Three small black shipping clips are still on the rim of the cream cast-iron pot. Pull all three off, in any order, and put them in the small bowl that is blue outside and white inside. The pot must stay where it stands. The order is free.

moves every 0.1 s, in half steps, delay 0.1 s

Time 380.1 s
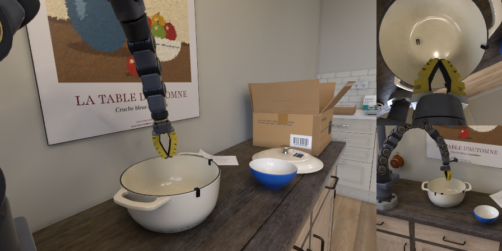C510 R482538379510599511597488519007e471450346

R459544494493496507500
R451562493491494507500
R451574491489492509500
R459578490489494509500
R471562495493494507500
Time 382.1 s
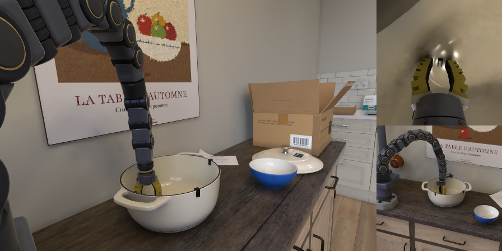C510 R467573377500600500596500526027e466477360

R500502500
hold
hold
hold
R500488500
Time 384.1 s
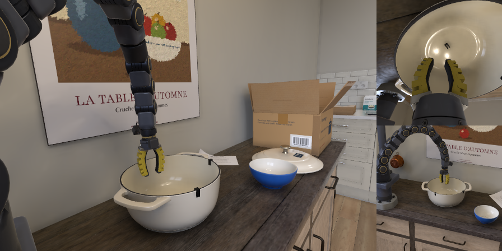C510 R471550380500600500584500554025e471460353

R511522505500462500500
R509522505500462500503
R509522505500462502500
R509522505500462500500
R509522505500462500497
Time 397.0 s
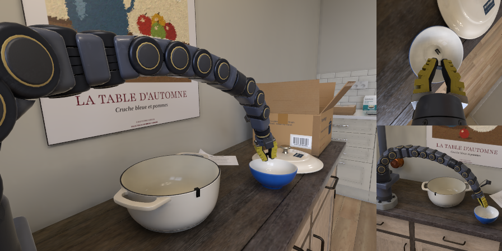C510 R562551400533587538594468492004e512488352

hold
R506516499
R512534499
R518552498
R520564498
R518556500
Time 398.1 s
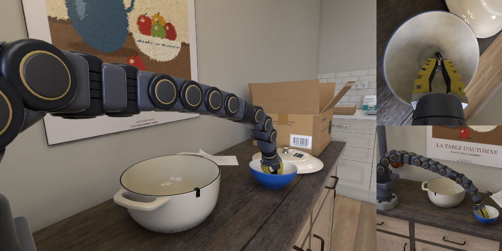C510 R567568401533587538594468492018e517506353

hold
R500500500
hold
hold
hold
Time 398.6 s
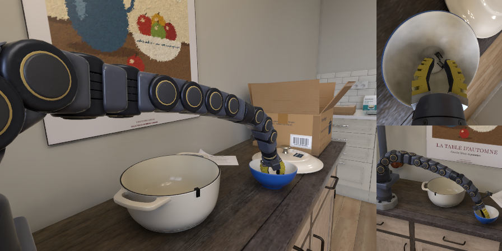C510 R567568401533587538594468492022e517506353

R495478494
R491452489500502500500e488446497
R481426486498508504500
R474414478495518511504
R465406473495526513500
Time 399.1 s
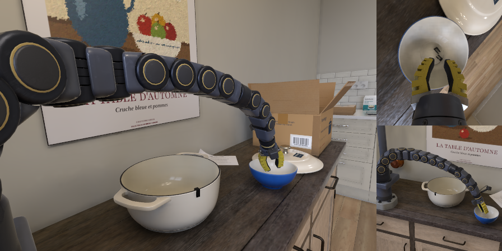C510 R563554398532588535595471486022e513491352

R458410466493530515505
R443424455492532517500e450432479
R436442446492534517500e445444471
R436470446493530515500e458456466
R443488455495524513500e472466465
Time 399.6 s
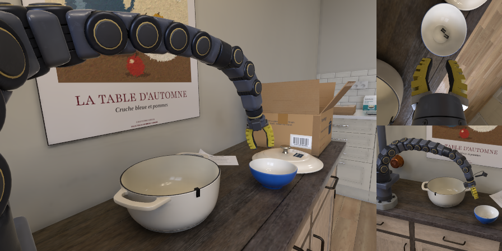C510 R549536386527594522590483461029e501473344

R448496457493522513500e488468461
R447498455493522511500e511460449
R443498453495522511500e524458439
R441496452495524513500e526466437
R436498446495526515500e522472442
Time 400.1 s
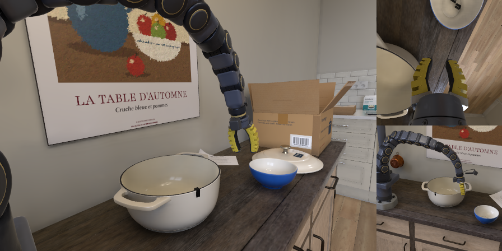C510 R533536374520597513582490444029e503463331

R432496440495528515500e521472444
R427496437493530515500e515466452
R423500431492534517500e505460465
R420506425492534519500e499468468
R423508427492534519500
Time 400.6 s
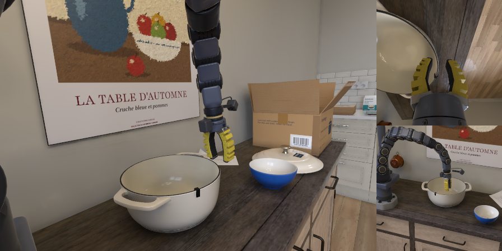C510 R512536358509599504564498424029e505455319

R434512440493530515500
R454518456495524513500
R471516473495516509500
R485510485
hold
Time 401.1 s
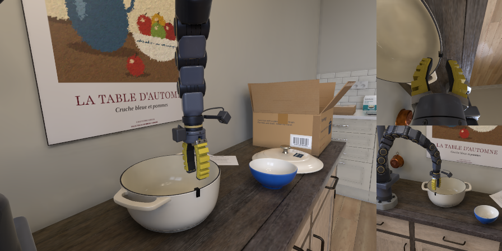C510 R500539348501600500550500413029e504454315

hold
R500504498
R500520496
R499536494
R499544494
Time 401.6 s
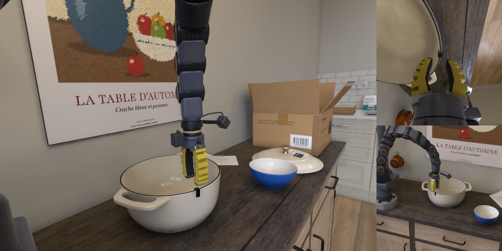C510 R500544347500600500550500413029e504456317

R500542496e510528515
R500532498e509522509
R500518500e503512508
Re500504504
R500502500
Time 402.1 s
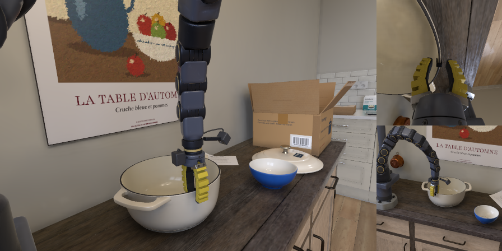C510 R500551347500600500550499413029e506460320

R500500500
R500500500500500502471
hold
hold
hold
hold
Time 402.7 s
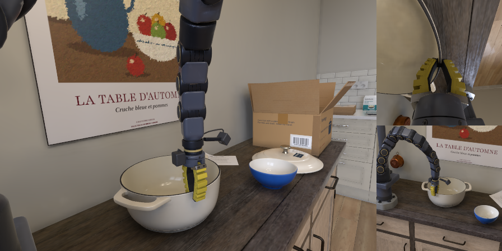C510 R500551347500600500550500413006e506461319

hold
hold
hold
R502492500
R502478500500500498500
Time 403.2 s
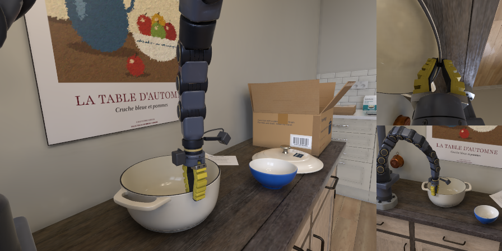C510 R500550347500600500550500413004e506460319

R504458502502500496500
R509444507506498495500
R531444529509496493500
R557452551511496489500
R575474563511496487500
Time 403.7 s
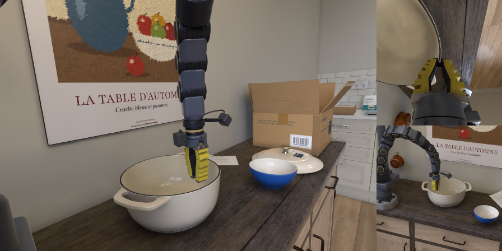C510 R505538351504600505551502414004e505453315

R581492570513494487500
R581500572513494487500
R582502574513494487500
R583504572513494487500
R583500572515494485500
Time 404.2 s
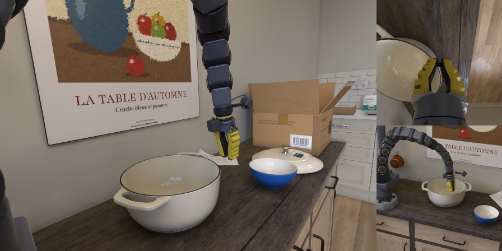C510 R527536369514598516556505417004e507459326

R583502572513496485500
R585502572513496487500
R585508572513494485500
R581518572515494485500
R573540567515494486500
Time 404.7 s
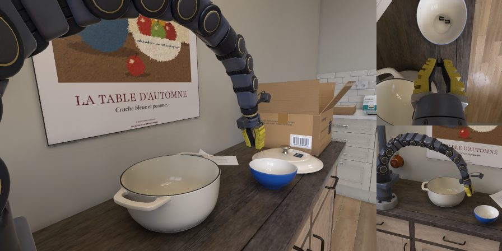C510 R550537388525593528561507421004e507471344

R562560554513494487500
R542564536511496489500
R524556520509498491500
R513536511
R507518505
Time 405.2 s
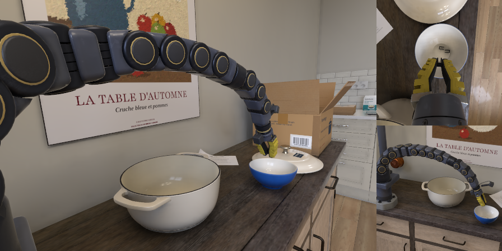C510 R562550399533587537564508424004e512488351

hold
hold
hold
R496518504
R493536511
R492552517
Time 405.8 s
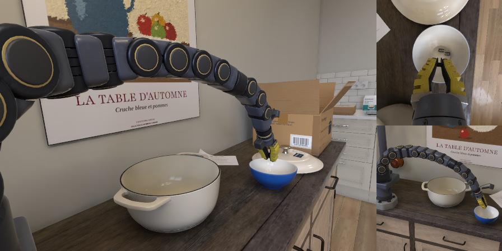C510 R562553400533587538564509424004e512491352

R490562519
R494556517
R501544510
R505528506
R502516504500498500514
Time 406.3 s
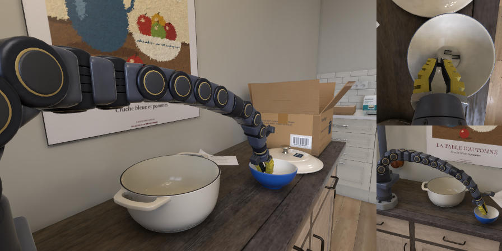C510 R561567404533587538564508424004e512504356

R502508502
hold
hold
hold
hold
